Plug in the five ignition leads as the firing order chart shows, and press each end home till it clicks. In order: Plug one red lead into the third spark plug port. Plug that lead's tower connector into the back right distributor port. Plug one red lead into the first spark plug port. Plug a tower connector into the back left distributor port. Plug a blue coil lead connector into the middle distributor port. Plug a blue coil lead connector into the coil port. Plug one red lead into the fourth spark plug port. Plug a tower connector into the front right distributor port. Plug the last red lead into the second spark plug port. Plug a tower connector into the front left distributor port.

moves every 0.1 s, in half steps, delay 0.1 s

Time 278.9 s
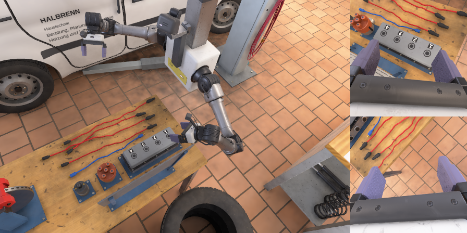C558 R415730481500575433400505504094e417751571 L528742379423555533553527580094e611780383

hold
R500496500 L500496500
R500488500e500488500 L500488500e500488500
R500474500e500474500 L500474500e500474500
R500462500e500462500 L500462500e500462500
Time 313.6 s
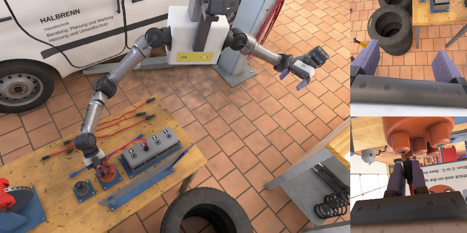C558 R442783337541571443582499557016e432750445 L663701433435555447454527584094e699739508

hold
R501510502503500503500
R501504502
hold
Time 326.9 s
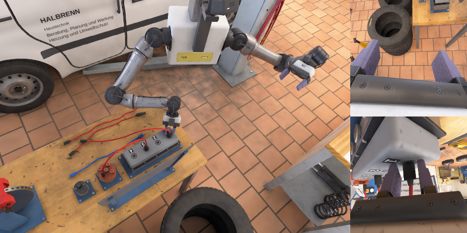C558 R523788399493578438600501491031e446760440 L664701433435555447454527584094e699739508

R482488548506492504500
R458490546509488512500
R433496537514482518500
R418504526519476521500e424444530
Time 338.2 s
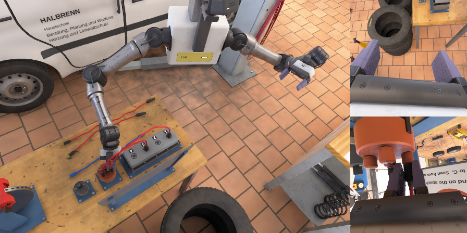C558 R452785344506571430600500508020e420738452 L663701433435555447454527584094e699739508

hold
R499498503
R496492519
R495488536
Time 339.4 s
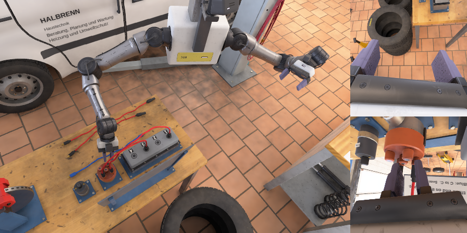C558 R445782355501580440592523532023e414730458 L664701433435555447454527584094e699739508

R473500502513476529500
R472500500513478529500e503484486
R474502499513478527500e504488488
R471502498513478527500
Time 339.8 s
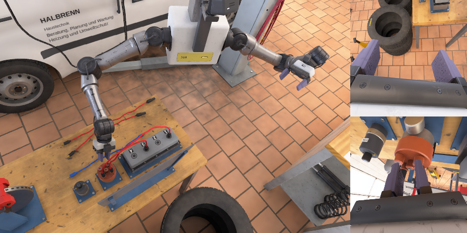C558 R440782356493585447579537549023e415728456 L664701433435555447454527584094e699739508

R474504499515476527500
R473504497513476527500
R473504497513476527500
R471508498513476527500
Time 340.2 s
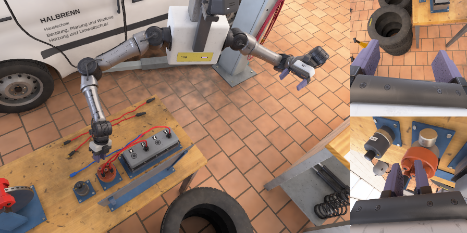C558 R434783355485587453561545565023e416727454 L664701433435555447454527584094e699739508

R473508497513476527500
R473508497513478527500
R475508497513478527500
R473508497512476530500
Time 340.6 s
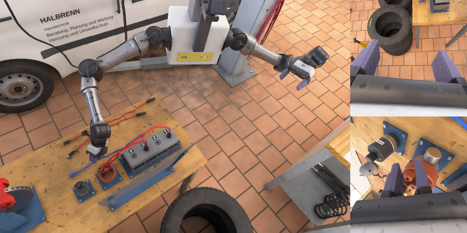C558 R428784355475588458539548578023e417727451 L664701433435555447454527584094e699739508

R476510499512476530500
R474510499513478527500
R475510497513478527500
R475510497513476527500
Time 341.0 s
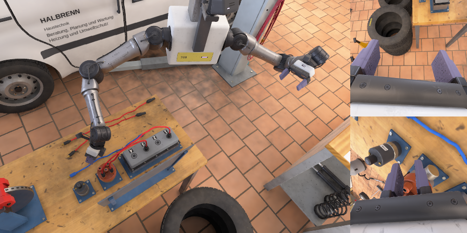C558 R423786355465585461515546587023e418727450 L664701433435555447454527584094e699739508

R475512497513476527500
R476512499513476527500
R477512496513476527500
R477512496511478528500
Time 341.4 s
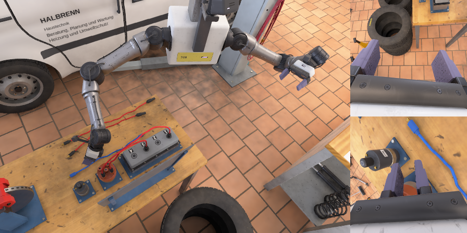C558 R418789354455580461490539592023e420728448 L664701433435555447454527584094e699739508

R477512496511476528500
R478512498513476527500
R478512498513476527500
R477512496513478527500
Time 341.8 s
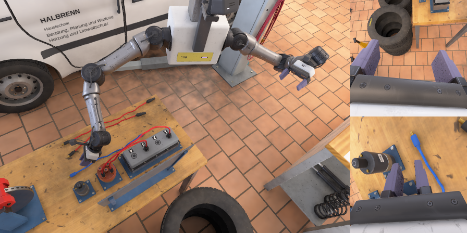C558 R413791353446574460468526591023e421729447 L664701433435555447454527584094e699739508

R477512496513478529500
R479512495513476527500
R481510496511478524500
R482510498508482521500
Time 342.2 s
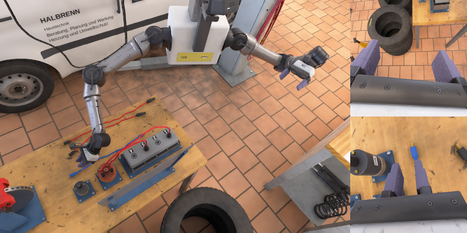C558 R408794352439566456449510586023e422730446 L664701433435555447454527584094e699739508

R489506498507488517500
R491506499504492511500
R497502499502494506500
R498500501501498502500
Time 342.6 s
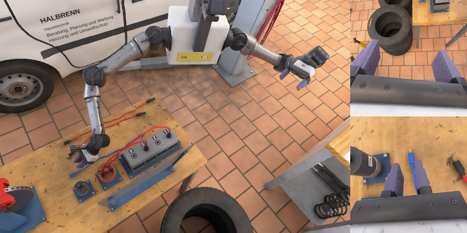C558 R406795352436562454442500581023e422731446 L664701433435555447454527584094e699739508

R500500500
hold
R499502498500500500508
R488514492
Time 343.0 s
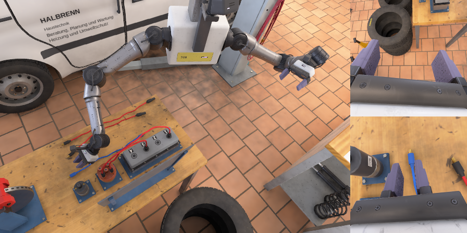C558 R406795352436562454441500581023e422731446 L664701433435555447454527584094e699739508

R475532484e520512479
R465552475
R461564472
R470566477
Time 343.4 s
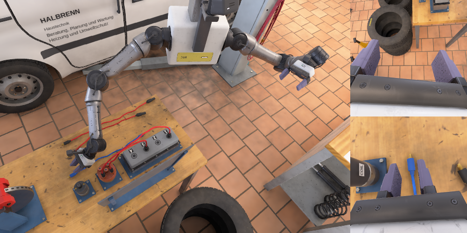C558 R400803348436561454441500581031e427734442 L663701433435555447454527584094e699739508

R480558488
R490540495
R495526498
hold
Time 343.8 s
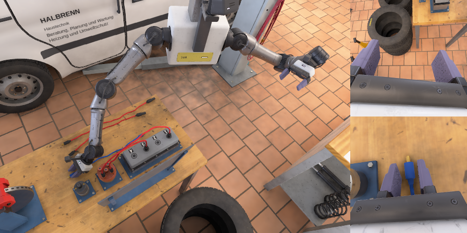C558 R396814345436562454441500581031e436743436 L664701433435555447454527584094e699739508

R500504500
hold
hold
R500500500500500500469
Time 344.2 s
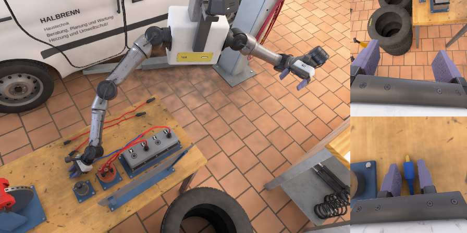C558 R396814345436561454441500581031e438744435 L664701433435555447454527584094e699739508

hold
hold
hold
hold
hold
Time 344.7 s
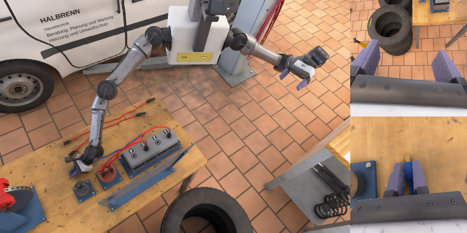C558 R396814345436561454441500581017e438744435 L664701433435555447454527584094e699739508

R500496500
R500480500
R500464500499502498500
R504462500500506489500
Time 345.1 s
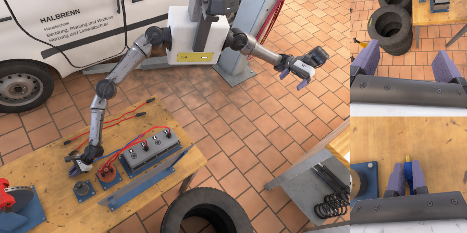C558 R396812345436561454441500581016e437743436 L664701433435555447454527584094e699739508

R507468502498512479500
R511472502498518473500
R517472504497520469500
R520472503496520467500
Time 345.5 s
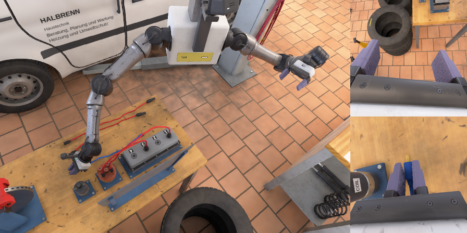C558 R398805346442570459450509586016e432737438 L664701433435555447454527584094e699739508

R519472505498520468500
R521474505498520468500
R523474504498522468500
R525474503498522467500
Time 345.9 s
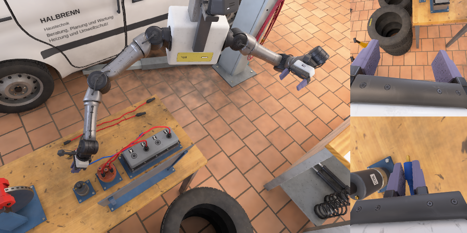C558 R403800347454582465467521592016e429734439 L664701433435555447454527584094e699739508

R527472504498520467500
R526474505497520469500
R526476505498520468500
R527476504498520468500
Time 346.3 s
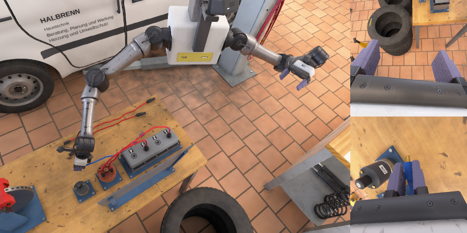C558 R408794348469590469487528595016e427731440 L664701433435555447454527584094e699739508

R529474504498522467500
R529474504497522469500e490486508
R529476504497520469500e490486506
R529476504498520468500
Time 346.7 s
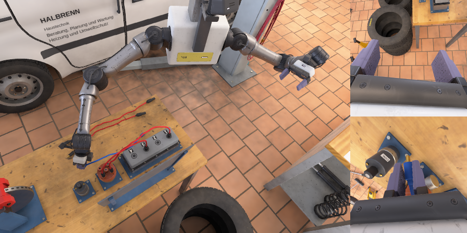C558 R414789349485595471508530595016e425729442 L664701433435555447454527584094e699739508

R532476505498520467500
R532476505498520467500
R532478505498520467500
R533478502498520468500
